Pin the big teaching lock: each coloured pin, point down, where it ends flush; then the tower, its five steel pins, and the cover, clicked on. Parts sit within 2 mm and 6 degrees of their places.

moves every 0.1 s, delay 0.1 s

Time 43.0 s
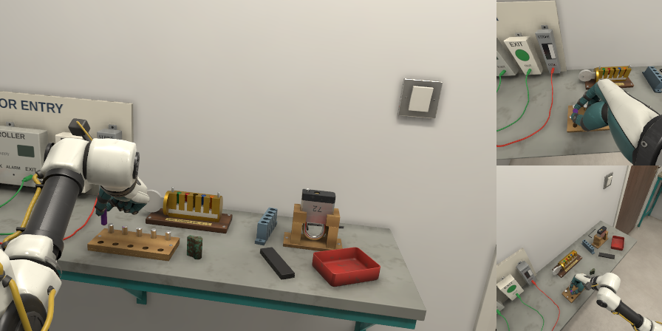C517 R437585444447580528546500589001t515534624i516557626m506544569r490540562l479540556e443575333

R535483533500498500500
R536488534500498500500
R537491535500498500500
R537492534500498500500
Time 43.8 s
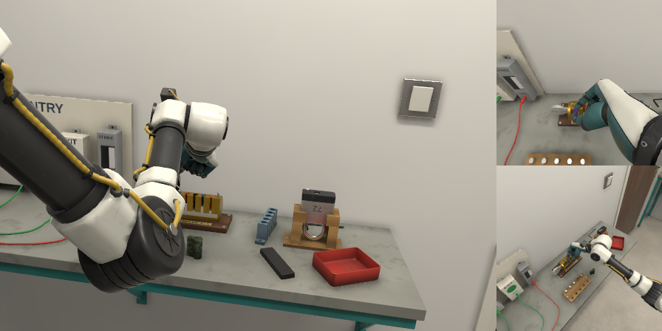C517 R468575471445580524540500592001t515534624i516557626m506544569r491541561l479540555e471558360

R518507517500500500500
R511510510
R504510504
R500507500
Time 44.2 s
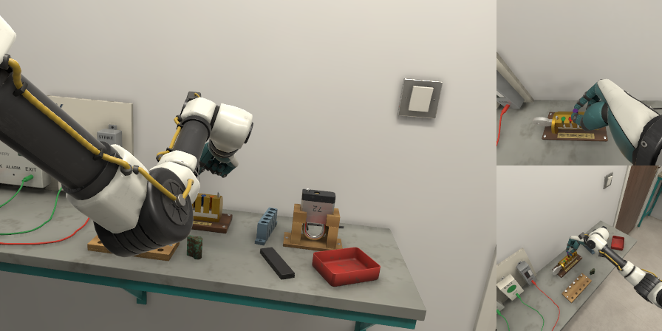C517 R477578479444580524540501592001t515534624i516557626m506544569r491541561l479540555e471553368

hold
hold
hold
hold
hold
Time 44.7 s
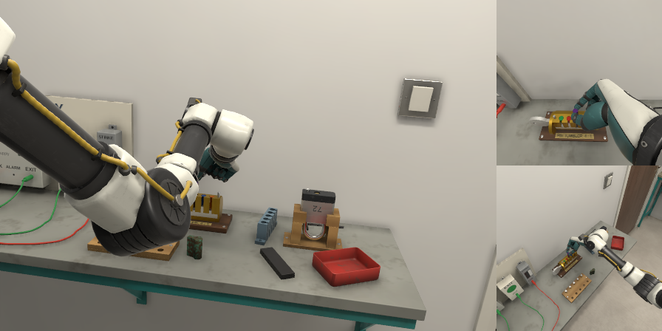C517 R478580480445580524540500592001t515534624i516557626m506544569r491541561l479540555e471554369

R499498498
hold
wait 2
R499498499t502506499r499501499l500500499
R500501499
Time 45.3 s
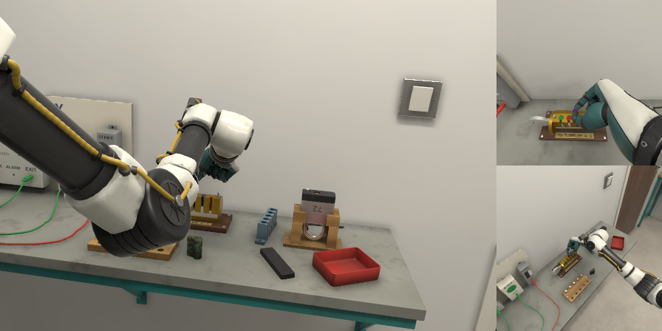C517 R478580479445580524540500592001t515534624i516557626m506544569r490541561l479540555e471554368

R500512499
R499520499
R498515498
R499504498
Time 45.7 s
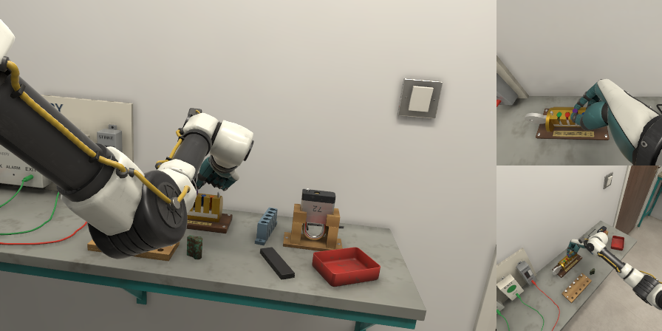C517 R478586479444580524540500592001t516534625i516557626m506544569r490541561l478540555e470555368

hold
R499498499
Rt500505499i500495499
R499497499t500502500i500498500
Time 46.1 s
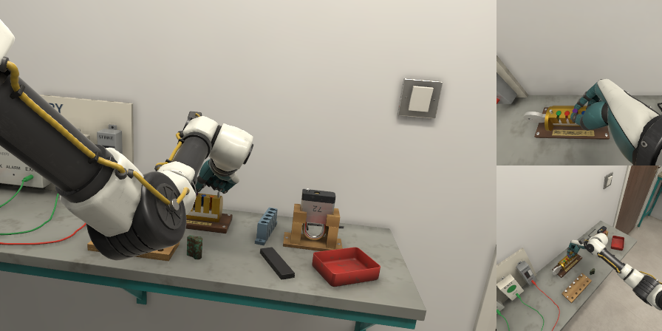C517 R478587479445580524540500592001t516534625i516557626m506544569r490541561l478540555e470555368

Rt500499500i500501500
R499496499t500497500i500503500
R499494499t501495499i500505499
R501489499t500485499i499517498m500500502r500500502l500500502
